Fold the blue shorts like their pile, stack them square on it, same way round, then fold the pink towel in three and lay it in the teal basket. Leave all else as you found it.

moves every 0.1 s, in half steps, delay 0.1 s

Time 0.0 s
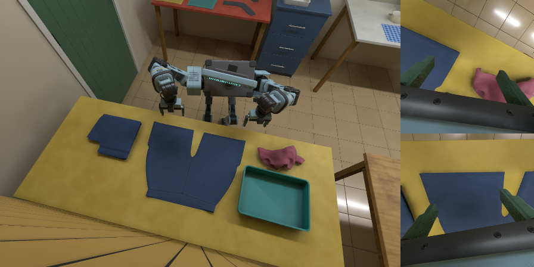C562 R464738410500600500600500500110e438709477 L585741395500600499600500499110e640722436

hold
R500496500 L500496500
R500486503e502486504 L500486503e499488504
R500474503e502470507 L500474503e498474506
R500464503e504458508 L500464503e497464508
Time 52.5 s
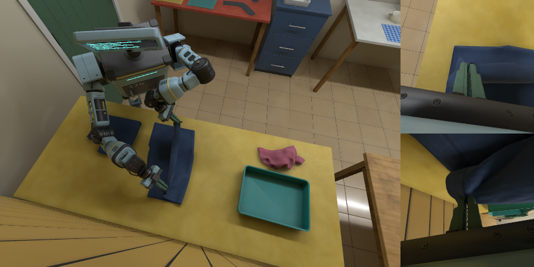C562 R459756305562569463543510590004e368736375 L471743401559579485475500403003e506666427

R553500502 L542500506500496500500 B492487491
R552500504500496500500 L541500505500496500500 B492487491
R549500504 L538500503500496500500 B492488491
R546500502499498502500 L535500503500496500500 B493489492
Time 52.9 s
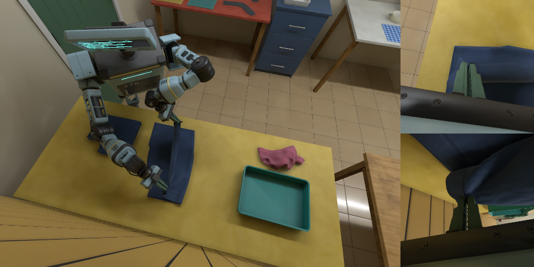C562 R459756305562569463542510590004e369731377 L471743401559579485475500403003e505666430

R546498502499498502500 L534500505500496500500 B493489493
R540500502500496500500 L532500504 B494490493
R535500503 L528500503500498500500 B494491493
R532500501 L525500503500496500500 B495492494
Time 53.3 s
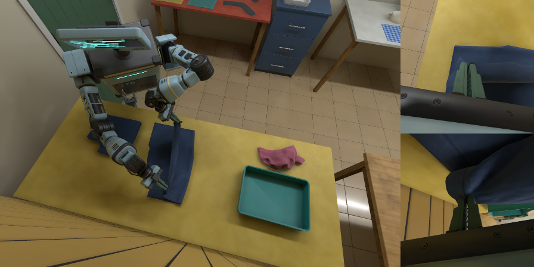C562 R459756305562569463543510590004e371725380 L471743401559579485475500403003e504667433

R529500501499498502500 L522500504e509494512 B496493495
R524500501 L519500501 B496494496
R520500500 L514500501 B497495497
R514498501498500499500 L512500501500498500500 B498497498
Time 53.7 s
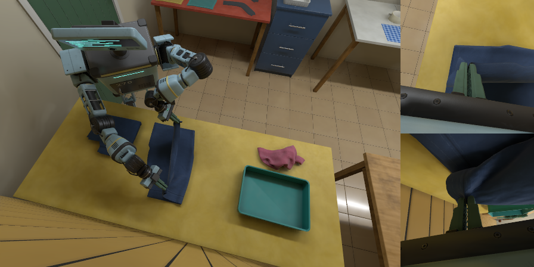C562 R459756305562569463543510590004e373720383 L471743401559579485475500403003e503666435

R510500500 L509498502 B498498498
R506502499500500500500
L502500501
hold
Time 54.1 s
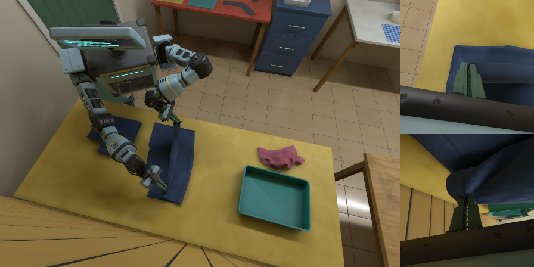C562 R459756305562569462543510590004e374719383 L471743401559579485476500403003e503666435

hold
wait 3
R500500500
hold
hold
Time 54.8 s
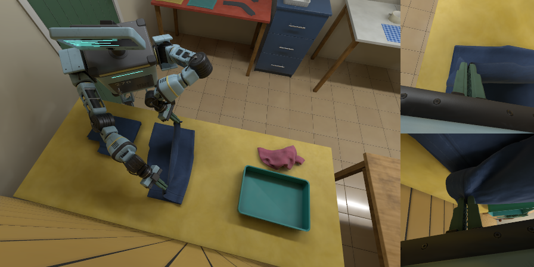C562 R459756305562569462543510590004e374719383 L471743401559579485476500403003e503666435

R497502500 L497502500
R494504501500498500500 L493506502
R492506501 L485514504500500497500
R488510503503496500500 L479520505
R483514503503496500500 L474524505500500497500
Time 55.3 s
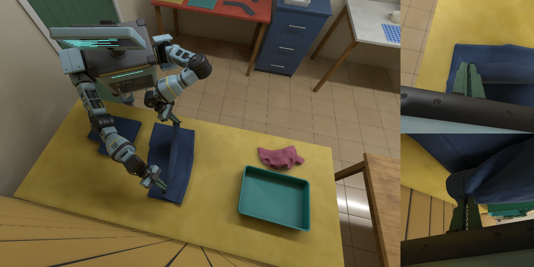C562 R458757306562569464542510590004e371721383 L469746402560578485476500403003e500668432

R482512504503494500500 L471524506498500496500
R484512505503494500500 L470526507498500496500
R482514504503494500500 L470526507500500497500
R484514505503494500500 L471526506501500496500
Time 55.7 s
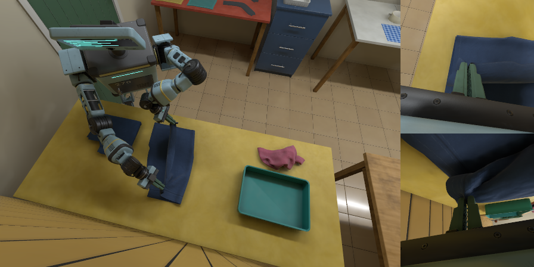C562 R454760307564570468538507592004e368725382 L463751403562577484476499403003e493672426

R482514504503494500500 L470526507
R483514503503496500500 L470526507498500496500
R485514504503496500500 L468526506498500496500
R484514505503494500500 L467524508500500497500
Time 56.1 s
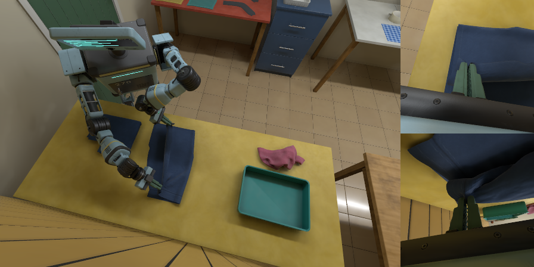C562 R450764308566570473534505594004e364728382 L455758405565574483475500403003e485677420

R482514504501494498500 L468524509500500497500
R485512504501494498500 L468524509499500494500
R485512504501496498500 L468524506e454522481
R485514504502496497500 L467524508500500497500e455520484
